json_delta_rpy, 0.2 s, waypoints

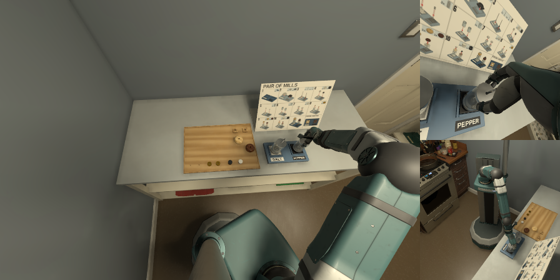R 615 340 128, 0 0 -100, 87 50 0, 48, tips 16 13 125, 24 75 126, 6 78 125. Base. Head 62 62. Camera -30 230 885, 22 42 -88, 88 -47 0

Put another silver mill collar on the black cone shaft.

{"arm": {"position": {"x": 0.0, "y": 0.1, "z": 0.1}, "grip": 0.54, "thumb": {"thumb_x": 0.0, "thumb_y": -3.0, "thumb_z": 0.0}, "index": {"index_x": 0.0, "index_y": 3.0, "index_z": 0.0}, "middle": {"middle_x": 0.0, "middle_y": 3.0, "middle_z": 0.0}}}
